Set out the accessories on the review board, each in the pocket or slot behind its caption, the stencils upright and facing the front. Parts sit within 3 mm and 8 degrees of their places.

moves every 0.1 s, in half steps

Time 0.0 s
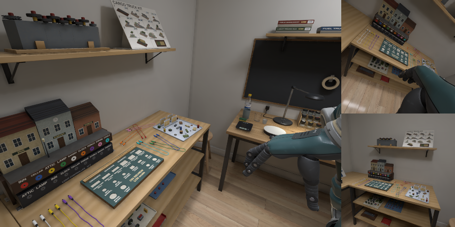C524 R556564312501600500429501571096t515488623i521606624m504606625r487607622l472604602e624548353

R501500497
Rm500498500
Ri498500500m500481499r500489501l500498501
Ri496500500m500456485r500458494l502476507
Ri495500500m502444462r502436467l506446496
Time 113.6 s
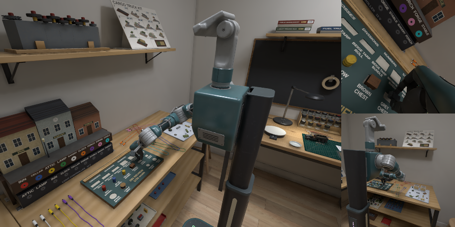C524 R459655447515597522416500554004t515533624i516557625m507545564r490542557l478542552e521607493

hold
Rt502508498i501493498r500501500
hold
hold
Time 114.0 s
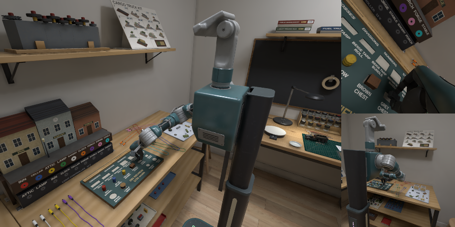C524 R459655447514597522416500554004t516533624i516558626m507545564r490543557l478542552e521607493

R499504498
R499508498
R501510497
R501510497
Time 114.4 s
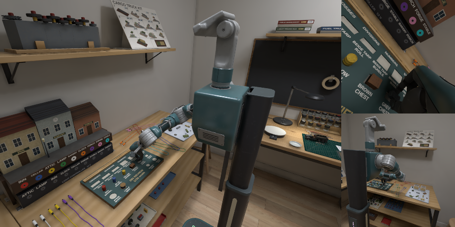C524 R459657447514597522416500554004t516533624i516558626m507545564r490543557l478542552e521607493

R501508497
R501508497
R501506497
R501506497
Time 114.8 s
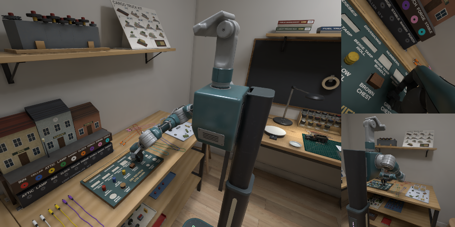C524 R459658447514597522416500554004t516533624i516558626m507545564r490543557l478542552e521608492

hold
Rt500505498i501494498
Rt500502500i500498500
Rt500499500i500501500
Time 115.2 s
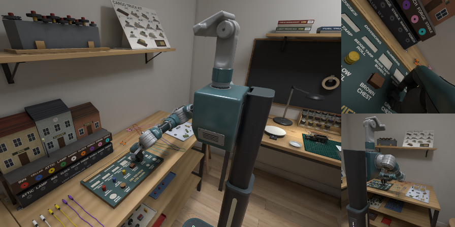C524 R459659447514597522416500554005t516532624i516558626m507545564r490543557l478542552e521608492

Rt500499500i500502500
Rt500499500i500502500
Rt500498500i499503500
Rt500497500i499503500
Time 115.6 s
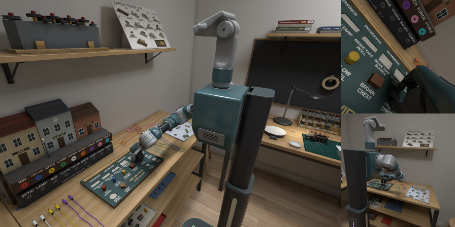C524 R459659447514597522416500554007t516530624i515560626m507545564r490543557l478542552e521608492

Ri499504500
Rt501500500i500502500
Rt500502500
hold
hold
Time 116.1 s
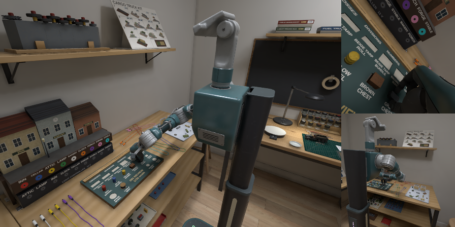C524 R459659447514597522416500554009t516530624i515563626m507545564r490543557l478542552e521608492

R500492500
R502482506t500499500i499502500m500500501
R506476528502498499500t500495500i500506500m500500502r500498503l501498503
R512480555504498499500m500497505r500499503l500499502e521476546
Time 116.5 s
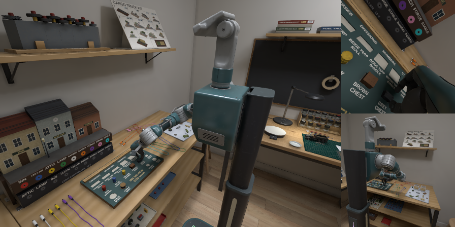C524 R460656451515596523416500554012t516528624i515566626m507545565r490542558l479541553e522607494

R516486584506496498500t499495500m500499504r500497504l500498505e536470563
R520490601506496498500m500499507r500499506l500499504e550468571
R523494609505496496500m500500503l500500503e561468573
R522494611506496498500l500500502e564464568
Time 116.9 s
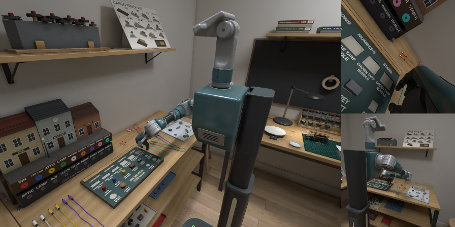C524 R464654472516595526414500551016t515525624i515569626m507543571r490540565l478540557e532601508

R522494611508496497500m500500502r500500502l500500502e565462561
R524494611508496497500e568462556
R522494611505496496500e567462550
R522494611505496496500m499501502l501500501e568462545
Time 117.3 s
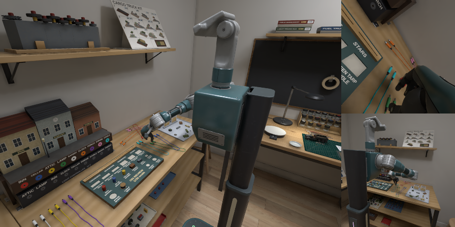C524 R468653495517594531413500549017t515525624i515569626m507543573r490540566l478539559e545593519

R522494611506496498500e565462538
R524494611508496497500e563464532
R524496611508496497500e561466527
R522494611508496497500e558466523
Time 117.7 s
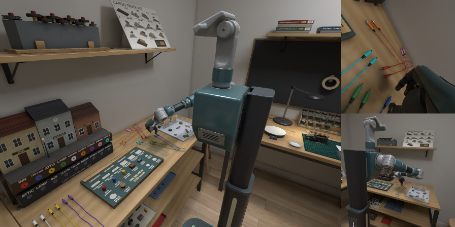C524 R473652518518592536411500546017t515525624i516569626m506544574r490540566l479539560e558586526

R522494611506496498500
R521494609506494498500
R522492607506496498500
R522492605508496497500
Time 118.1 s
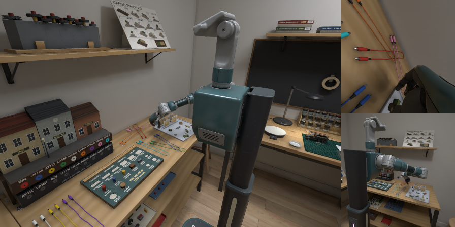C524 R478651541519590540410500543017t515525624i516569626m506544574r490540566l479539560e568581529

R519494593506496498500
R516500579506496498500e517484505
R512512555
R508524533
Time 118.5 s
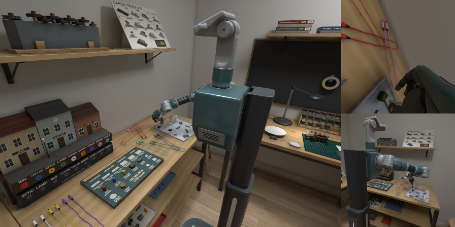C524 R481653556519588543409500541017t515525624i516569626m506544574r490540566l479539560e572578530

R504526511502500499500
R500518500
hold
R501502497
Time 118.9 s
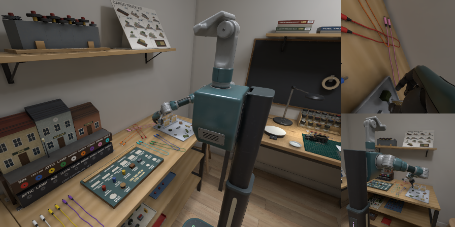C524 R481656557520588543409500541017t515525624i516569626m506544574r490540566l479539560e571579529

hold
hold
R499498496
hold
hold
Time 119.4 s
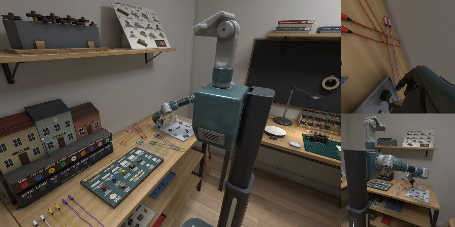C524 R481656557520588543409500541017t515525624i516569626m506544574r490540566l479539560e571579529

hold
R501506497
R501514497
R501524497
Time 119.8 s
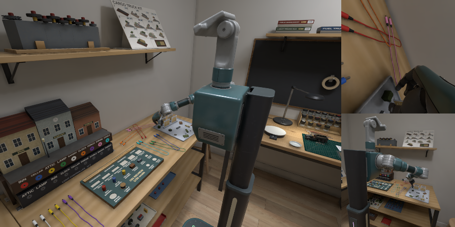C524 R481658557520588543409500541017t515525624i516569626m506544574r490540566l479539560e571580529

R501528497
R501524497
R501514497
R501506497
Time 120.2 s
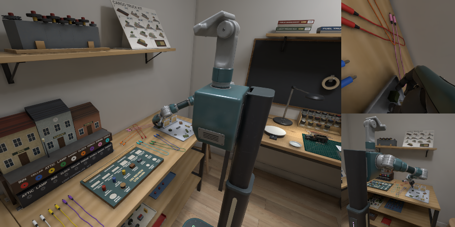C524 R481663557520588543409500541017t515525624i516569626m506544574r490540566l479539560e570582528

hold
hold
Rt500503500i500496499
Rt500505500i500493499
Ri500494500
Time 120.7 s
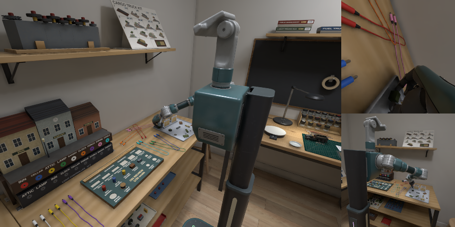C524 R481663557520588543409500541012t515528624i516565625m506544574r490540566l479539560e570583528

Rt500504500
Rt500504500i500496500
Rt500504500i500494500
Rt500501499i500497499
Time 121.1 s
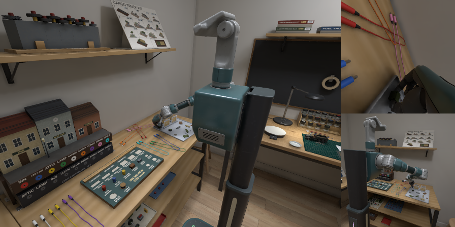C524 R481663557520588543409500541008t515530625i515562626m506544574r490540566l479539560e570583528

Rt501505498i501494498m500500499r500500499l500500499
Rt501508498i501492497m500500497r500500497l500500497
Ri501493498
Rm500500497r500500497
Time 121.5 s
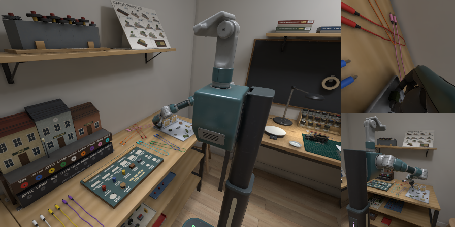C524 R481663557520588543409500541008t515530624i516561625m506544571r491540563l479539557e570583528

Rm500500497r500500497l501500498
Rt500508498m500500497l501501498
Rm500500497r500500497l501501498
R501494497m500500497r500500497l500500498
R501488497
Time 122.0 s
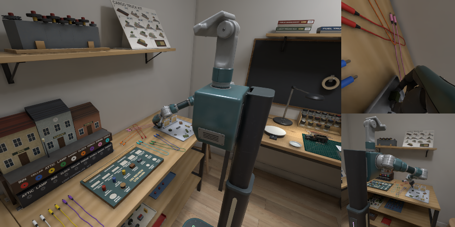C524 R481662557520588543409500541008t515530624i516561625m506545567r491540559l479540554e570582528

R501478497m500500497r499501498l500500498
R501470497
R501470497t501508498m500500497
R499476498r500501499l500501499
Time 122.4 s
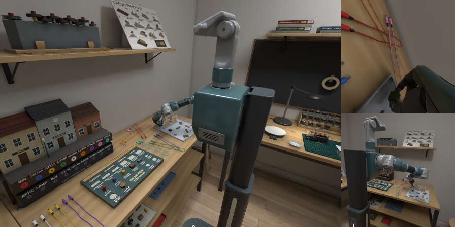C524 R481657557520588543409500541008t515531624i516561625m506545565r490541558l479540553e571580529

R499486498
hold
Rr500501499
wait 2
R500490496
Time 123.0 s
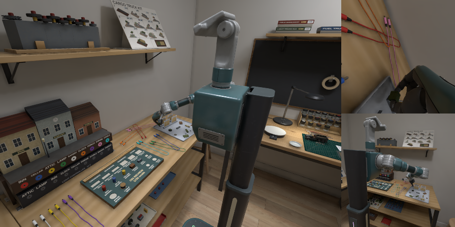C524 R481656557520588543409500541008t515531624i516561625m506545564r490542557l478541552e571580529

R495480493498496501500
R480474480496490500500e491486503
R462478465494482500500e480488503
R443486449494474500500e464494501
